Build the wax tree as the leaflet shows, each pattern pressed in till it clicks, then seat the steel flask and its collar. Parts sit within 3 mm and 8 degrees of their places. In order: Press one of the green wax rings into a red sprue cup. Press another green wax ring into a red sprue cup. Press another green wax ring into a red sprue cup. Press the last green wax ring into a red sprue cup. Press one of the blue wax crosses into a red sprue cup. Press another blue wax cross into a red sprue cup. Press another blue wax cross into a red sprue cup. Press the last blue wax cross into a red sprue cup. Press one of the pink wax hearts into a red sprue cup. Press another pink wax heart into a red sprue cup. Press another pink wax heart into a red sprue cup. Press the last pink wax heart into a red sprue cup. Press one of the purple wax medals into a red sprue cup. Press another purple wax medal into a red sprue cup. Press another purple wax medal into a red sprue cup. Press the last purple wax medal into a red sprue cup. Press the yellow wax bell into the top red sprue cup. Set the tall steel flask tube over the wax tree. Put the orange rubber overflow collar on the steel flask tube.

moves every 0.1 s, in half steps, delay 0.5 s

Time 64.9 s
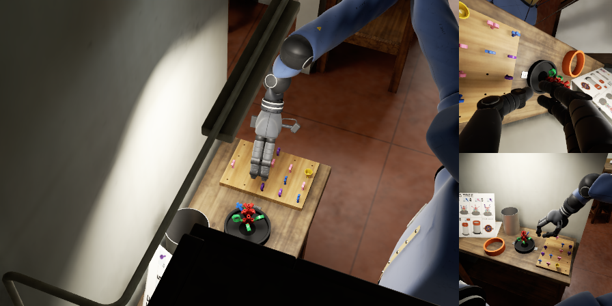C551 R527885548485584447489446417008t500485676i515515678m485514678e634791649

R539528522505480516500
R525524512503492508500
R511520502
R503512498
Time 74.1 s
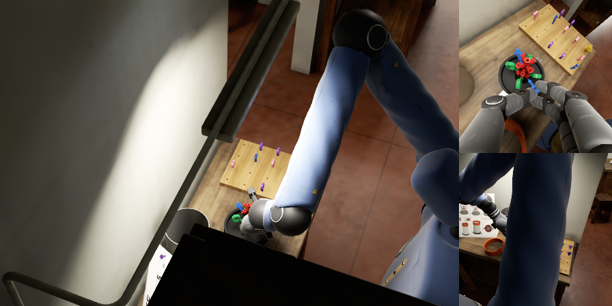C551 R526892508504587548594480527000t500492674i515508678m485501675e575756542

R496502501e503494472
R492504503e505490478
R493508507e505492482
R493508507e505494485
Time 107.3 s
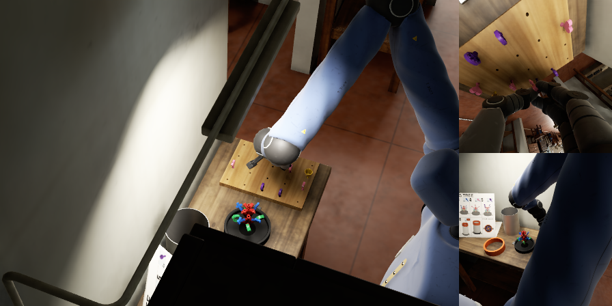C551 R539892571516582554446461575000t500493674i515509677m485502675e598751568

R497494418475554543500e524514547
R495498417474554541500
R497500416473554539500
R497500418472550533500
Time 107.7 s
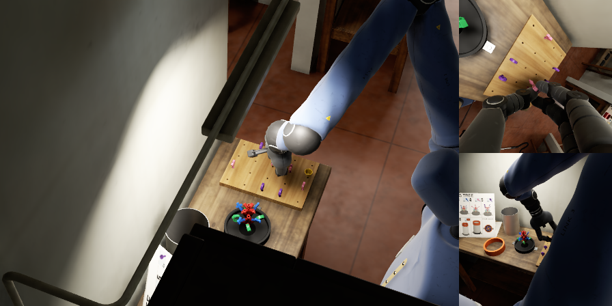C551 R538883557504590544488457589000t500493674i515510677m485502675e611748574

R495502420474542526500e497514521
R490506427480528518500e483508499
R488510438489516509500
R485516459
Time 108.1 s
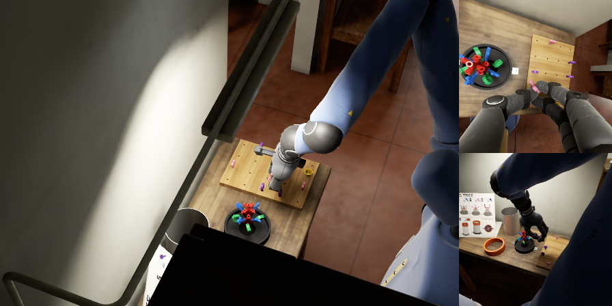C551 R537882539489594531535474590000t500493674i515510677m485502675e616749581

R483520482i500477489
R487516494
R491510497
R493504497
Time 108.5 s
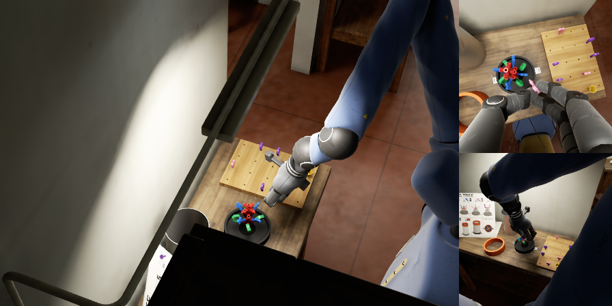C551 R535882523478595521564498577000t500493674i515510677m485502675e615751583

R495502496
R496502498
R498502497
hold
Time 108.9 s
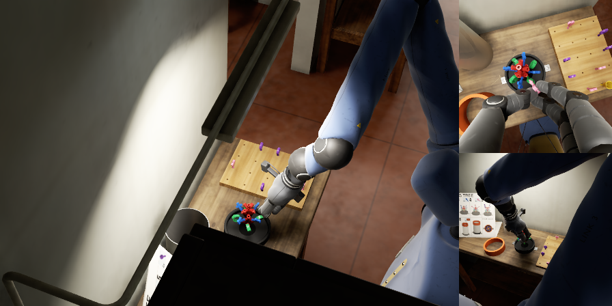C551 R532886518477595520566500575000t500493674i515509677m485502675e608752580

hold
hold
hold
Rt500521489i500476488
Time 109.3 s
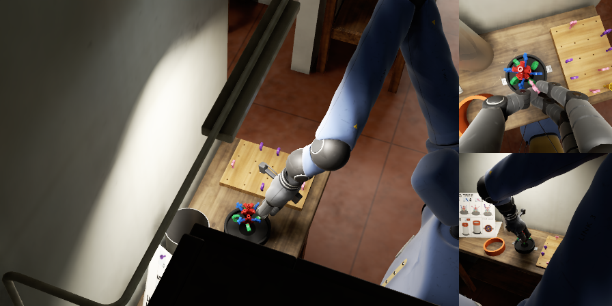C551 R531887518477595519566501575000t500493674i515509677m485502675e607753580

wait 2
R498498497502502499500
hold
R495502496502502499500
R492506498
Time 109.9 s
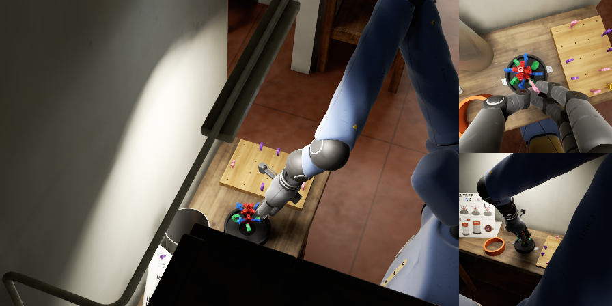C551 R530887518477595519566501575000t500493675i515509677m485502675e606753580

R489508498
R491506497
R495502496
R498500497
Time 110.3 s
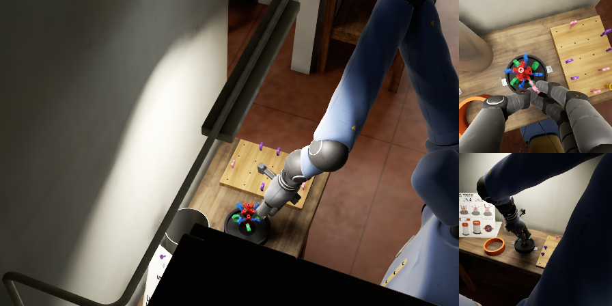C551 R530887518477595520566500575000t500493675i515509677m485502675e605753579

hold
R501498497
R501498497
R496502498
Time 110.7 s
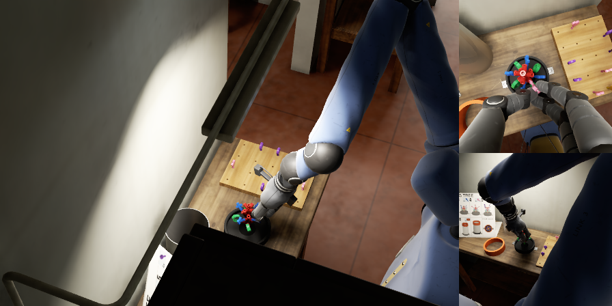C551 R528889518478595520567500574000t500493675i515509677m485502675e603754579

R491506497
R488508496
R486510497t500520489i500475487
R487510499
Rt500522487i500477489m500485492
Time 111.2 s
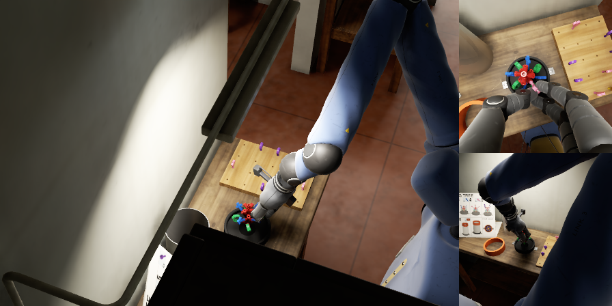C551 R527890518478595520567500574000t500493675i515509677m485502675e602754578

R494504499
R500500500e508498502
R502498499e509498503
R503496498
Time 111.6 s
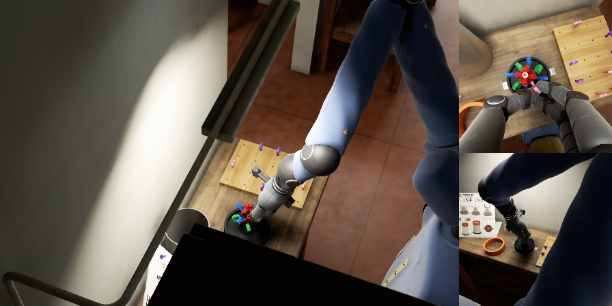C551 R527890518478595521567499574000t500495674i515510677m485503675e600754578

hold
R502496499
hold
hold
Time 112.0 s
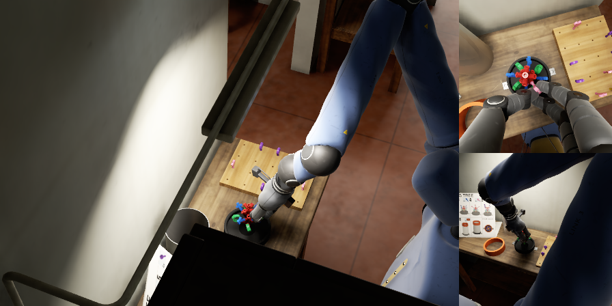C551 R527890518478595521567499574000t500495674i515510678m485503675e601754577

Rt500517491i500483493m500489495
Rt500506497i500494498m500496498
Rt500499500i500501500m500501500
Rt500498500i500502500m500502500
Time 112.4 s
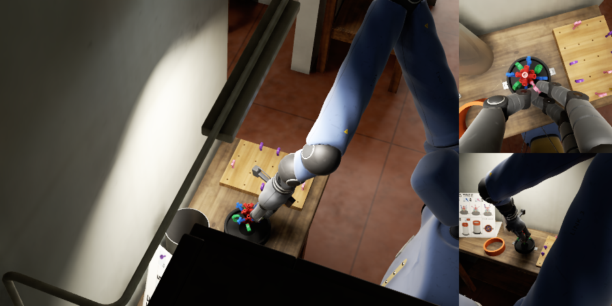C551 R527890518478595520567500574000t500494674i515510678m485502675e602754578

Rt500497500i500503500m500503500
Ri500503500m500503500
hold
Rt500498499i500502499
R503496498i500500499
R511486498i500499500
R521474498
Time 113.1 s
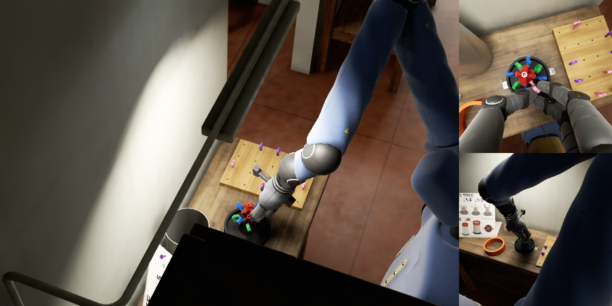C551 R527890518478595520567500574000t500491675i515513678m485505675e602754578

R532458505498504501500t500501500
R540448517492510503500e577488538
R536450533479526504500t500499501m500504501e599500567
R527458549468540506500t500497502m500506502e602528600
R520474556462548504500t500496502i500501500m500506502e590558622
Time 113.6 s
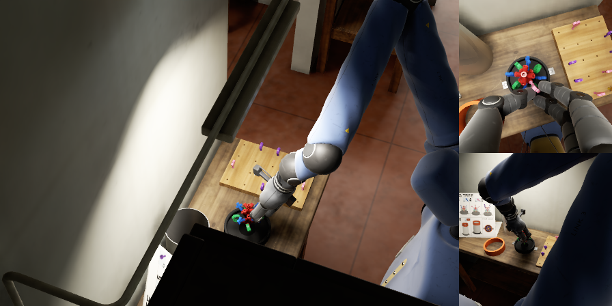C551 R528889518478595520567500574000t500489674i515514677m485507676e603753578

R516490554459552503500e578576626
R516500554457556500500t500498501e577588624
R517508556456556498500e579598623
R517516556453556495500m500501500e578610614
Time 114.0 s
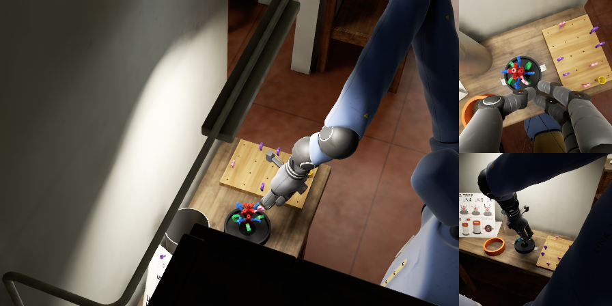C551 R535879522477596516573506568000t500489674i515513678m485507676e619751586

R517524556453558490500e580616607
R517528556452558486500e582622595
R517528556450558483500e585626585
R516530557451558480500e584626574
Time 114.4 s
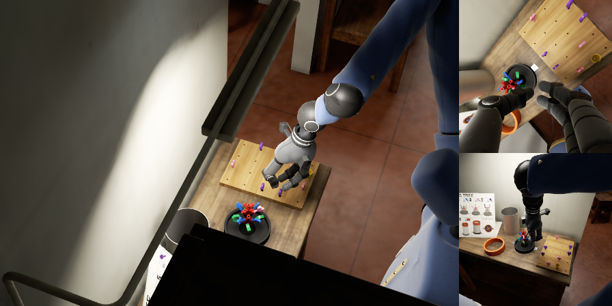C551 R539877534477597495592524531006t500485676i515514678m485513678e637765611

R516528557450556475500e583622560
R516530557451552473500e580616548
R517530556455546472500
R517534556462538475500
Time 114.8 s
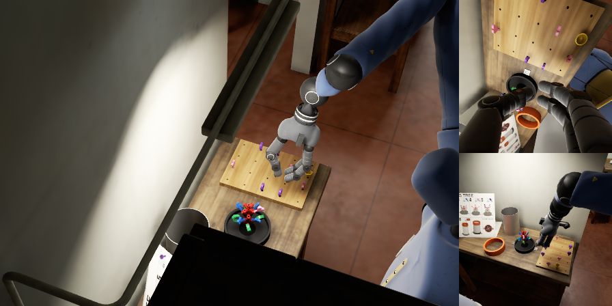C551 R542881546476593472596520481007t500485677i515514678m485514678e654789633

R517536551475524483500
R513534542486514490500
R510528522
R504520507
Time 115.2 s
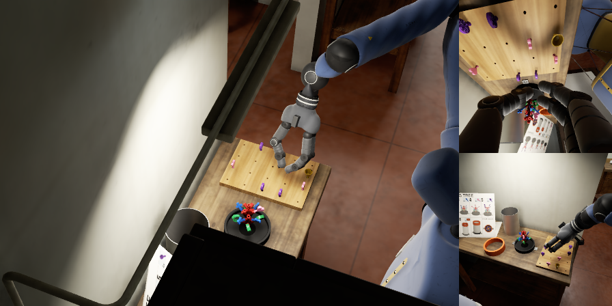C551 R546888558475582449581489442007t500485677i515514678m485514678e671813646

hold
hold
hold
hold
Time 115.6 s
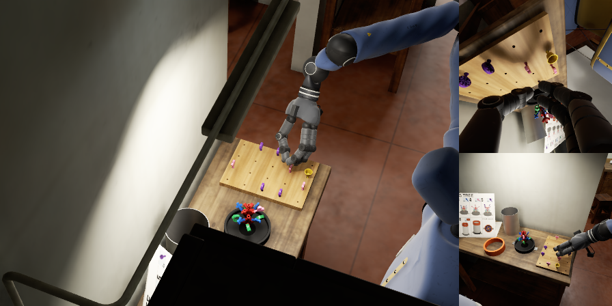C551 R549895569474574438564465432007t500485677i515514678m485514678e681829650

hold
R498506497t500497500i500502500m500503500
R498516497e500500500
R498522497e498504501
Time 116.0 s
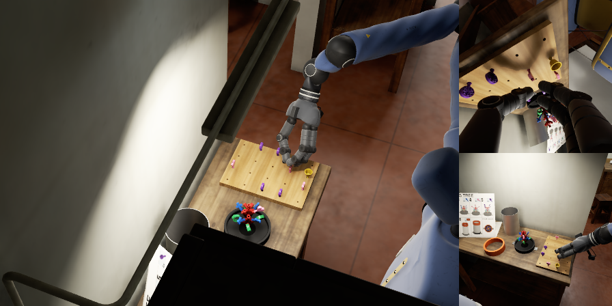C551 R550898570474574438564465431007t500485677i515514678m485514678e682831651

R499522496
R501524497
R501518497
R501510497
hold
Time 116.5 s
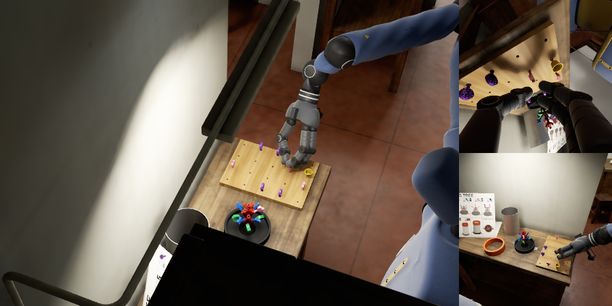C551 R549900570474574438564465432010t500483677i515516678m485516678e681831651

hold
hold
Rt500505500i500495500m500496500
hold
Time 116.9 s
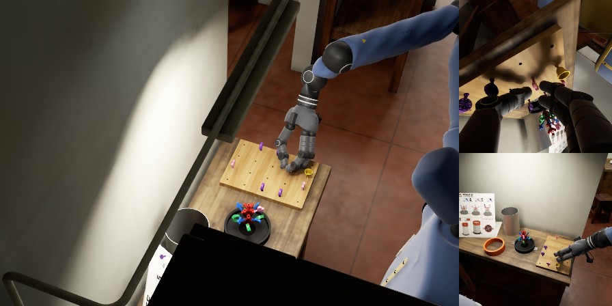C551 R549905570474574438564465432012t500482677i515516678m485517678e680832651

Rt500505500i500495500
Rt500505500i500495500m500496500
Rt500505500i500495500m500496500
Rm500496500
Rt500499500i500500499m500496501
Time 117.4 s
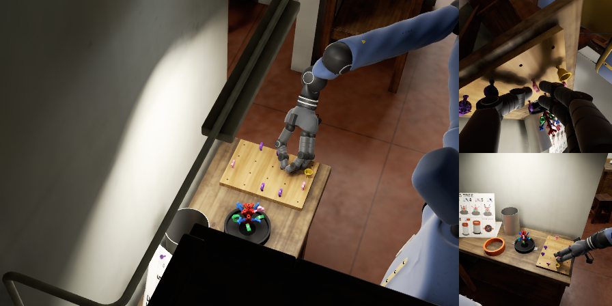C551 R549906570474574438564465431008t500484677i515514678m485515678e680832651

Rt500506497i500494497m500497499
Rt500516492i500486494m500490495
Rt500526486i500479490m500484491
R501490497t500526485i500476488m500484491
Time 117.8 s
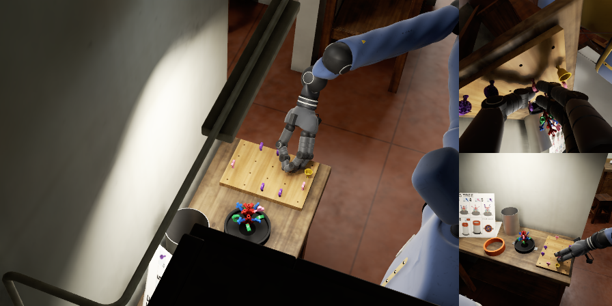C551 R549906570474574438564465431000t500489677i515510679m485511678e680832651

R501476497t500524486i500475488
R497458495
R492442488501502497500t500522487e498476494
R479438475502506492500e473458492
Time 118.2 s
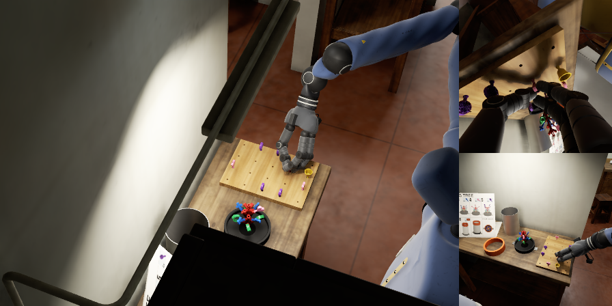C551 R549906570474574438564465431000t500492676i515510678m485505676e680832651

R462440460503514483500e442438488
R450450449505524471500e410426483
R444458444507534460500e388426478
R443466439509540456500e378424471
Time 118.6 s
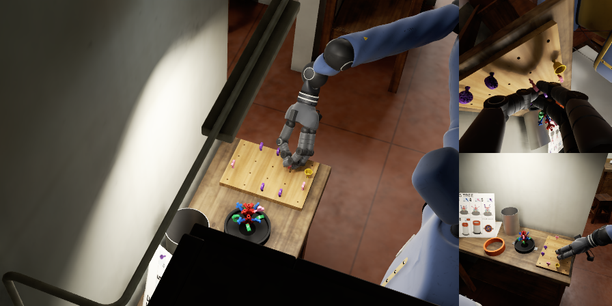C551 R549900569474574438564465431000t500494675i515510678m485503675e681831651

R443466439512542456500e374418458
R443466439513544458500e377416447
R443466439514546460500e380422438
R442468440517548460500e379426429
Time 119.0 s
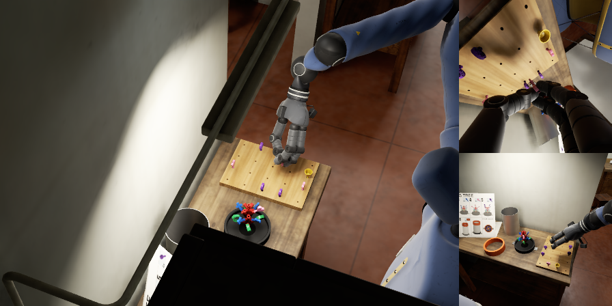C551 R540889561479580444547458423000t500494675i515510678m485503675e668818648

R442468440518548462500t500522488i500474487e379430419
R440472439520548465500e380436412
R442480438522548468500e383446407
R443490439522546471500e386458403
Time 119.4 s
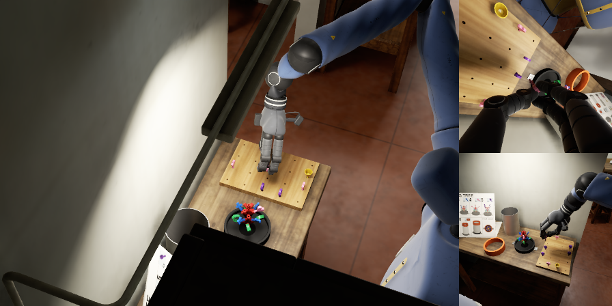C551 R528882549491589456506456410000t500494675i515510678m485503675e641800639

R443504439521542474500e387472405
R444518441517536479500e395488413
R454528449511522488500
R469530460507510496500
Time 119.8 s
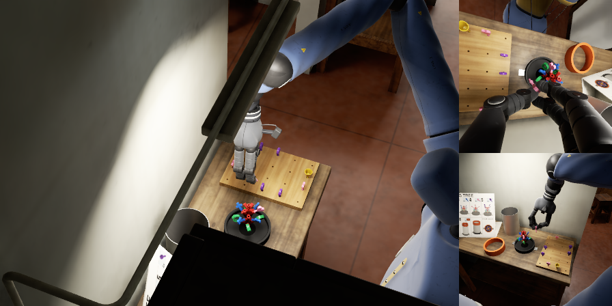C551 R516877537503595470463473411000t500494675i515510678m485503675e615784622

R491528475
R508524487
R514518496
R511510498
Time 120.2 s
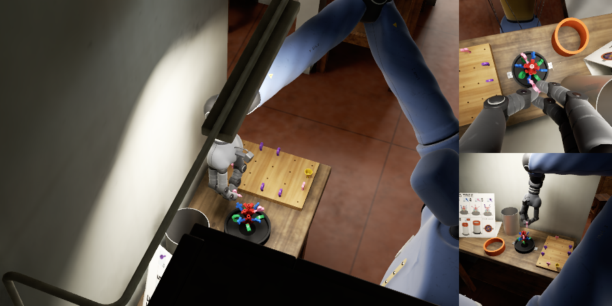C551 R504879525514597481436494424000t500494675i515510678m485503675e591777601

R508504497
R508502497
R505502497
R503500498
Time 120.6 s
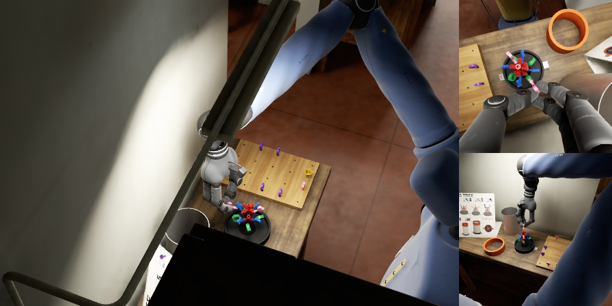C551 R502885521514597482434496425000t500494675i515510678m485503675e583780598

hold
R502498496
hold
Rt500521488i500473486
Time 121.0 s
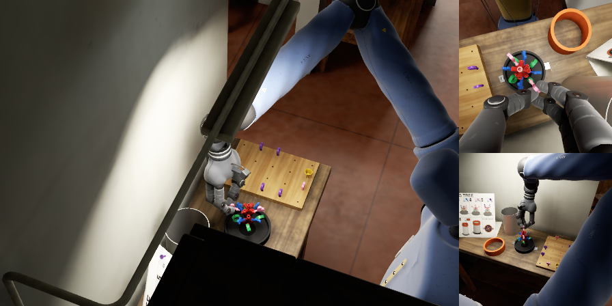C551 R504887521514597482434495425000t500494675i515510678m485503675e584781600

hold
hold
R503500501498502501500
R504502502498504504500
R508504502
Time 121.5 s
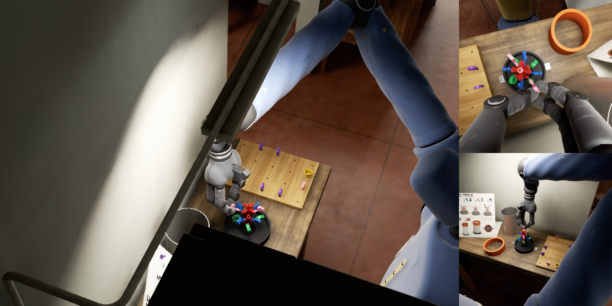C551 R504887521514597482434495425000t500494675i515510678m485503675e584782600

R511504498
R511508495
R511508495
R508504497
hold
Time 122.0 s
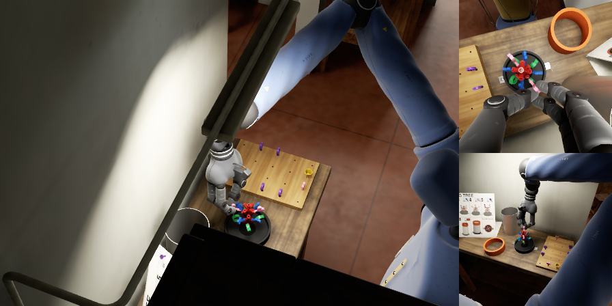C551 R505887522512597481433494426000t500494675i515510678m485503675e585783602

hold
hold
R506502498e502500503
R511508498t500520489i500473485e504502507
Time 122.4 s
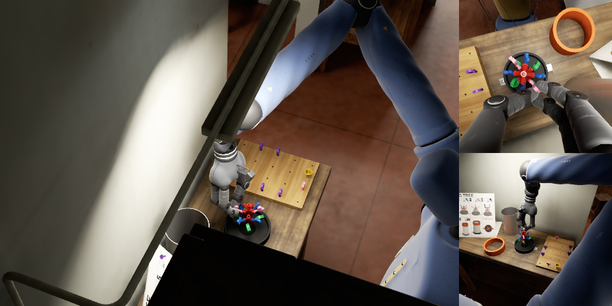C551 R507889522512597481433494426000t500494675i515510678m485503675e586784604

R513508498
R515510497
R515510497
R512508497t500522487i500476489
R507504496
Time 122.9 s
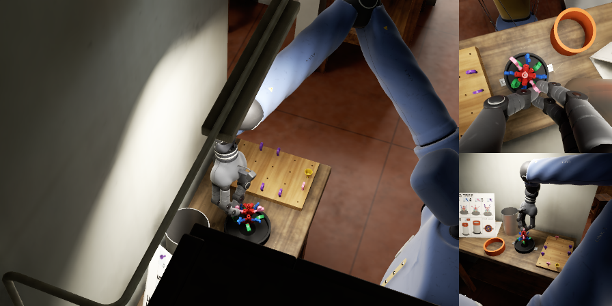C551 R507890522512597481433493426000t500494675i515510678m485503675e586784604

R502500496
R499498496
R498498497
hold
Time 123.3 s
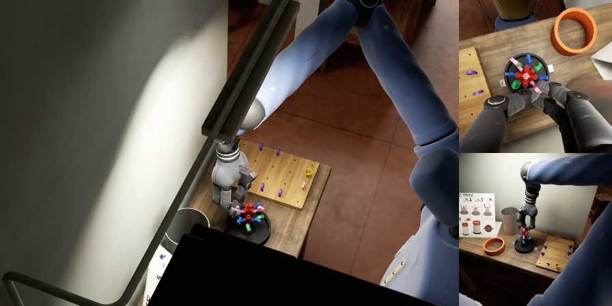C551 R508890522511597480433493426000t500496674i515511678m485504675e587784605

hold
hold
hold
hold
